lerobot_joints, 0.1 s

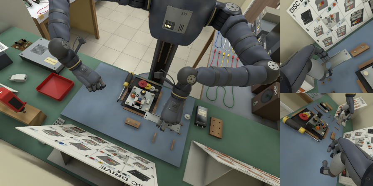R joints 110 60 -123 91 -44 57 109, 520 -284 109, 0 0 -100, 15 99 0, 17, tips 17 25 107, 17 70 108, 6 43 74, -10 40 66, -21 39 60. L joints 86 30 -90 101 49 -73 70, 592 57 111, 4 0 -100, -99 13 -4, 30, tips 15 -23 124, 24 -68 125, 6 -68 125, -10 -43 56, -22 -42 51. Torso joints 654. Camera 869 -32 708, -54 -6 -84, -26 96 10
{"right_j1.pos": 110.1, "right_j2.pos": 60.3, "right_j3.pos": -123.4, "right_j4.pos": 90.7, "right_j5.pos": -43.8, "right_j6.pos": 56.6, "right_j7.pos": 109.1, "right_grip.pos": 18, "right_thumb_x.pos": 17.3, "right_thumb_y.pos": 24.7, "right_thumb_z.pos": 106.5, "right_index_x.pos": 17.2, "right_index_y.pos": 69.7, "right_index_z.pos": 107.5, "right_middle_x.pos": 6.1, "right_middle_y.pos": 43.3, "right_middle_z.pos": 74.0, "right_ring_x.pos": -9.6, "right_ring_y.pos": 40.3, "right_ring_z.pos": 65.7, "right_little_x.pos": -21.4, "right_little_y.pos": 39.0, "right_little_z.pos": 59.7, "left_j1.pos": 85.5, "left_j2.pos": 30.0, "left_j3.pos": -89.9, "left_j4.pos": 101.2, "left_j5.pos": 49.4, "left_j6.pos": -72.9, "left_j7.pos": 70.0, "left_grip.pos": 31, "left_thumb_x.pos": 15.2, "left_thumb_y.pos": -23.0, "left_thumb_z.pos": 124.1, "left_index_x.pos": 23.6, "left_index_y.pos": -68.1, "left_index_z.pos": 125.1, "left_middle_x.pos": 5.8, "left_middle_y.pos": -68.2, "left_middle_z.pos": 124.9, "left_ring_x.pos": -10.0, "left_ring_y.pos": -43.3, "left_ring_z.pos": 55.6, "left_little_x.pos": -21.8, "left_little_y.pos": -41.6, "left_little_z.pos": 50.8, "t1.pos": 653.8}

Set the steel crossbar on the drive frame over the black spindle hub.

{"right_j1.pos": 109.5, "right_j2.pos": 60.3, "right_j3.pos": -123.5, "right_j4.pos": 90.6, "right_j5.pos": -43.8, "right_j6.pos": 56.1, "right_j7.pos": 108.7, "right_grip.pos": 18, "right_thumb_x.pos": 17.2, "right_thumb_y.pos": 24.8, "right_thumb_z.pos": 106.5, "right_index_x.pos": 17.1, "right_index_y.pos": 69.8, "right_index_z.pos": 107.5, "right_middle_x.pos": 6.1, "right_middle_y.pos": 43.1, "right_middle_z.pos": 74.0, "right_ring_x.pos": -9.6, "right_ring_y.pos": 40.3, "right_ring_z.pos": 65.8, "right_little_x.pos": -21.6, "right_little_y.pos": 39.6, "right_little_z.pos": 59.0, "left_j1.pos": 84.7, "left_j2.pos": 26.8, "left_j3.pos": -90.0, "left_j4.pos": 107.5, "left_j5.pos": 47.0, "left_j6.pos": -79.1, "left_j7.pos": 77.4, "left_grip.pos": 16, "left_thumb_x.pos": 17.2, "left_thumb_y.pos": -50.6, "left_thumb_z.pos": 115.3, "left_index_x.pos": 21.6, "left_index_y.pos": -53.8, "left_index_z.pos": 121.1, "left_middle_x.pos": 5.2, "left_middle_y.pos": -54.7, "left_middle_z.pos": 119.3, "left_ring_x.pos": -10.2, "left_ring_y.pos": -43.6, "left_ring_z.pos": 55.4, "left_little_x.pos": -21.4, "left_little_y.pos": -41.5, "left_little_z.pos": 50.8, "t1.pos": 658.2}
